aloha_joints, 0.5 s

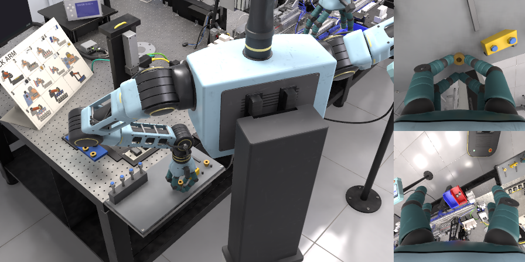R joints 36 119 -11 131 -54 95 120, 290 -348 496, 0 0 -100, 0 100 0, 112, tips 19 -66 131, 19 66 131, -19 66 131, -19 -66 131. L joints 39 46 -103 116 -149 67 4, 227 144 25, 0 0 -100, 13 -99 0, 14, tips 19 14 130, 19 -16 131, -19 -6 128, -19 6 128. Torso joints 923. Base. Camera -758 396 1180, 71 -22 -67, -30 -95 0
[0.674, 0.805, -1.798, 2.021, -2.596, 1.175, 0.076, 0.12, 0.019, 0.014, 0.130, 0.019, -0.016, 0.131, -0.019, -0.006, 0.128, -0.019, 0.006, 0.128, 0.635, 2.080, -0.190, 2.278, -0.935, 1.659, 2.093, 1.00, 0.019, -0.066, 0.131, 0.019, 0.066, 0.131, -0.019, 0.066, 0.131, -0.019, -0.066, 0.131, 0.923, 0.000, 0.000, 0.000]

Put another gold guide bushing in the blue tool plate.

[0.904, 1.101, -1.770, 2.265, -2.359, 1.204, -0.260, 0.00, 0.019, 0.002, 0.126, 0.019, 0.004, 0.122, -0.019, 0.004, 0.123, -0.019, -0.004, 0.123, 0.635, 2.081, -0.186, 2.277, -0.932, 1.661, 2.094, 1.00, 0.019, -0.066, 0.131, 0.019, 0.066, 0.131, -0.019, 0.066, 0.131, -0.019, -0.066, 0.131, 0.922, 0.000, 0.000, 0.000]
